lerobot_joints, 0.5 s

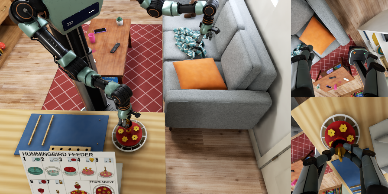R joints 33 -9 70 -8 -103 75, 593 -177 174, -1 0 -100, 30 -95 0, 18, tips 0 -18 145, 12 17 146, -12 17 146. L joints 45 30 59 23 -106 74, 599 485 276, 0 0 -100, 0 -100 0, 126, tips 0 75 145, 12 -74 147, -12 -74 147. Torso joints 932. Base. Camera 1045 -492 1111, -42 43 -80, 74 67 -3
{"right_j1.pos": 32.7, "right_j2.pos": -8.9, "right_j3.pos": 70.0, "right_j4.pos": -8.2, "right_j5.pos": -102.7, "right_j6.pos": 75.4, "right_grip.pos": 14, "right_thumb_x.pos": 0.0, "right_thumb_y.pos": -18.1, "right_thumb_z.pos": 144.8, "right_index_x.pos": 11.5, "right_index_y.pos": 17.3, "right_index_z.pos": 146.1, "right_middle_x.pos": -11.5, "right_middle_y.pos": 16.9, "right_middle_z.pos": 145.9, "left_j1.pos": 44.8, "left_j2.pos": 30.4, "left_j3.pos": 58.7, "left_j4.pos": 22.5, "left_j5.pos": -105.9, "left_j6.pos": 74.4, "left_grip.pos": 100, "left_thumb_x.pos": 0.0, "left_thumb_y.pos": 75.1, "left_thumb_z.pos": 145.5, "left_index_x.pos": 11.5, "left_index_y.pos": -74.1, "left_index_z.pos": 146.5, "left_middle_x.pos": -11.5, "left_middle_y.pos": -74.1, "left_middle_z.pos": 146.5, "t1.pos": 932.3, "forward.pos": 0.0, "left.pos": 0.0, "turn_left.pos": 0.0}

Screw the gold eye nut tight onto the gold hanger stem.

{"right_j1.pos": 32.8, "right_j2.pos": -8.7, "right_j3.pos": 69.8, "right_j4.pos": -7.8, "right_j5.pos": -102.3, "right_j6.pos": 135.7, "right_grip.pos": 2, "right_thumb_x.pos": 0.0, "right_thumb_y.pos": -7.8, "right_thumb_z.pos": 140.7, "right_index_x.pos": 11.5, "right_index_y.pos": 9.2, "right_index_z.pos": 143.2, "right_middle_x.pos": -11.5, "right_middle_y.pos": 9.6, "right_middle_z.pos": 143.8, "left_j1.pos": 44.7, "left_j2.pos": 30.4, "left_j3.pos": 59.0, "left_j4.pos": 22.5, "left_j5.pos": -106.0, "left_j6.pos": 74.5, "left_grip.pos": 100, "left_thumb_x.pos": 0.0, "left_thumb_y.pos": 75.1, "left_thumb_z.pos": 145.4, "left_index_x.pos": 11.5, "left_index_y.pos": -74.1, "left_index_z.pos": 146.5, "left_middle_x.pos": -11.5, "left_middle_y.pos": -74.1, "left_middle_z.pos": 146.5, "t1.pos": 932.3, "forward.pos": 0.0, "left.pos": 0.0, "turn_left.pos": 0.0}
